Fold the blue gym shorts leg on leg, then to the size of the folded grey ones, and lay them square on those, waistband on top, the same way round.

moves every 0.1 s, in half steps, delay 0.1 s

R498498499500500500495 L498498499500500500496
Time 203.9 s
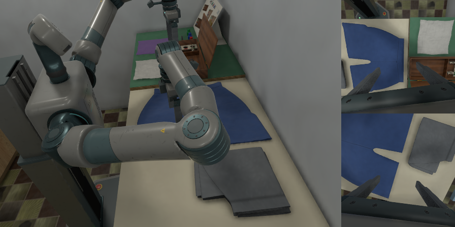C539 R487648423500600500520500402128e505592341 L488624533500600500480500598128e416570576

R509498501 L506500499500496500500
R526498504500500500496 L517504496501490498495
R546500510501502498500 L529510495503484499500
R559502511501502498495 L539514494504480498496
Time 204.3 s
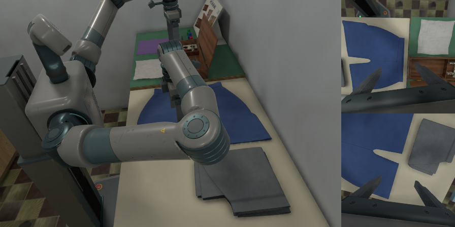C539 R491647424500600500519500402119e505593341 L491624533500600500476500597119e418570576

R570502513 L546518494504476498500
R577502516499502497496 L551518494502472497496
R584504518500502496500 L555522495502468497500e543492473
R588506518500502496495 L560526495505464496496
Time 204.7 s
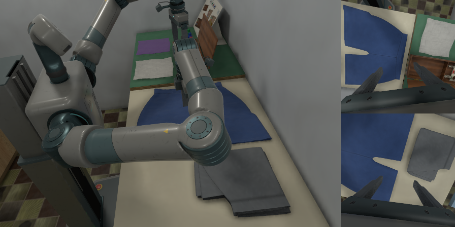C539 R504648427501600500518500402110e506595344 L500628532501600502460499592111e425569572

R593508518500502496500 L563528497505462496500
R597510519500502496496 L565532499505460496495
R599512520500502496500 L565536499505458496500
R600516518500504496495 L565540501506456494496
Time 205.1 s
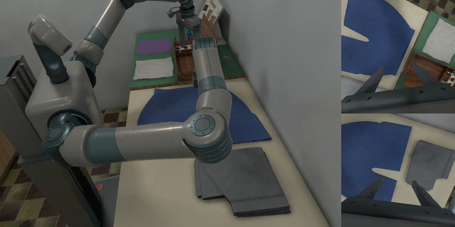C539 R519650430502600500517500401101e508597347 L510633532502600505442497581102e431568568

R601518517502504494500e510514533 L564542500506456494500e556506464
R601522517502504494496e510512537 L563542502506456494495e557508463
R598522517 L562546504506456494500e557512463
R595526515502502494495 L561548505506456494496e557518463
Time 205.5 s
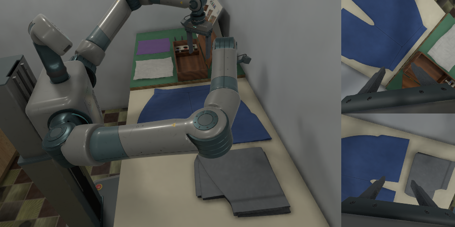C539 R537653433504600500515500401092e509600352 L522641533502600509422496563093e441569562

R592528516502502494500 L557550508505456496500e557522463
R589530514502504494495 L554550508505456496496e555530466
R585532511502504494500 L551552509505456496500e554538471
R579534510502504494496 L548554509504458493496
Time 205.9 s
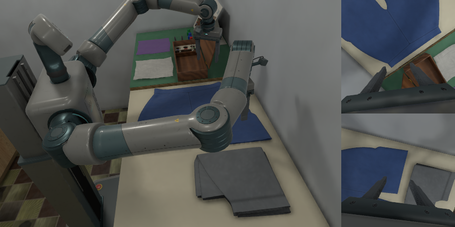C539 R553659436505600501513500401082e511603360 L532650534501599512408496539085e450572556

R573534508 L544552509504462493500
R567536510502504494495 L540552511505464496495
R562534506 L536550511505466496500e544546476
R558536506502504494496 L531550510505468496496
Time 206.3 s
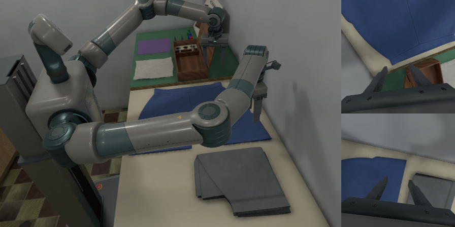C539 R567665438508600501511500401073e512607367 L540660536500599515401498516076e458578552

R552536504 L526548512505472496500
R544536505500502496495 L523546512502476497495
R538534503499502494500 L519546512502480497500
R532534502499504494496 L517542511501486498496e524550492
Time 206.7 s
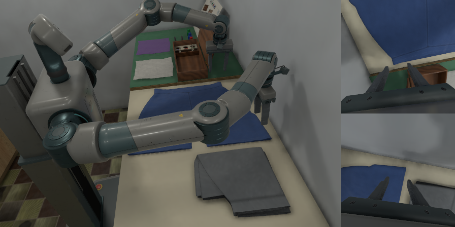C539 R576672439510600501509500400064e513611373 L545669539499599517400499499067e464585549

R528530501 L514540509e519550496
R526528500500502496495 L509536508501498498496e520546498
R521526501502502497500 L506534509
R514524500502502497496 L505530508501500498495
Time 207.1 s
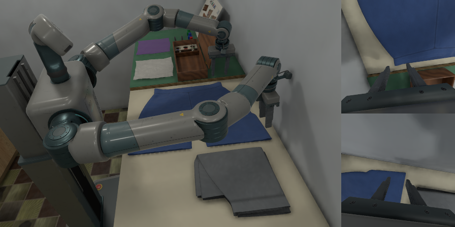C539 R581678439512599500508499400055e513614378 L548676540499598517400500494059e466592548

R511522498 L503526507
R508518498499502497495 L501524506500500500496
R508516498499502497500 L500520504
R504514500 L498516503
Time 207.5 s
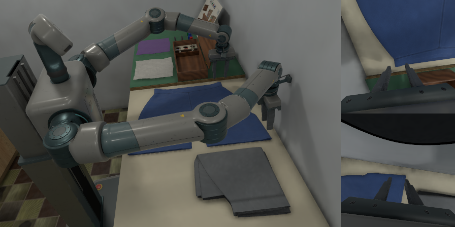C539 R584682439513599501507500400046e513617380 L549681542499598517400500494050e467596549

R503510499 L498510503
hold
hold
hold
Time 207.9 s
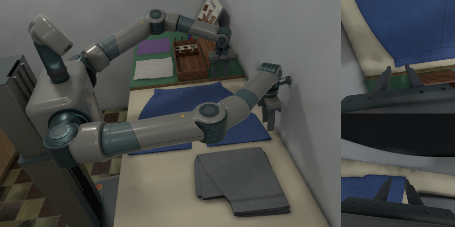C539 R585684439514599501506500400046e513618381 L549683542499598517400500494050e468597549

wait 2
R495496497 L497496498
R493496496 L495494497
hold
R495496497
hold
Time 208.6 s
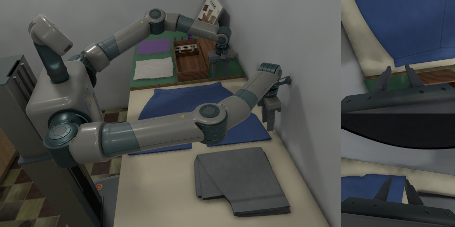C539 R584683439514599501506500400046e513618380 L548683542499598517400500494050e467597549

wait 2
R497506498 L498506499
R497514498 L498516499
R497526498 L499526502
R499532497501502498500 L500532504
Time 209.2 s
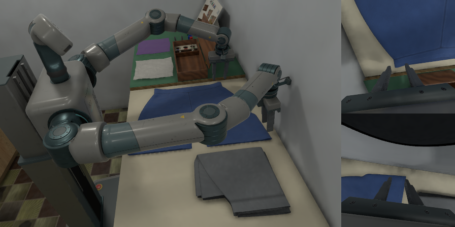C539 R584684439514599501506500400046e513619380 L548684542499598517400500494050e467598549

R498536496e501518503 L500534504
R498536496 L498536503
R498530496 L498532503
R497524498 L498526503
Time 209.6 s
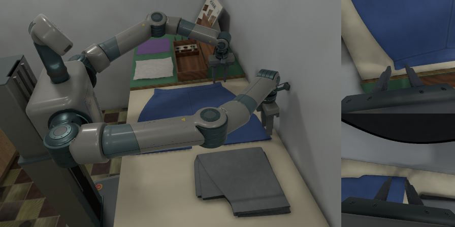C539 R584691439514599501505500400046e513621379 L548691543499598517400500494050e468601549

R497514498
R497506498 L497506501
hold
hold
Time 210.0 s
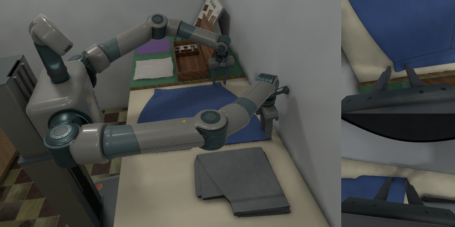C539 R584694439514599501505500400046e513623379 L549694544499598517400500494050e469604550

hold
R497500498
R497502498 L498500499
R497504498 L497504498
R498506499 L497506498
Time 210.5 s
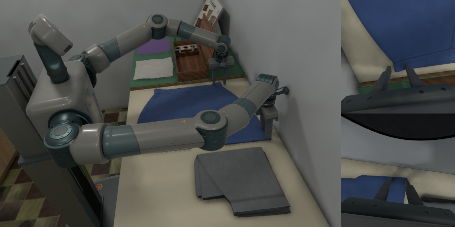C539 R584695439514599501505500400046e513623379 L548695544499598517400500494050e469604550

R498506499 L497506498
R498506499 L498504499
R497506498 L498506499
R497506498 L499506497
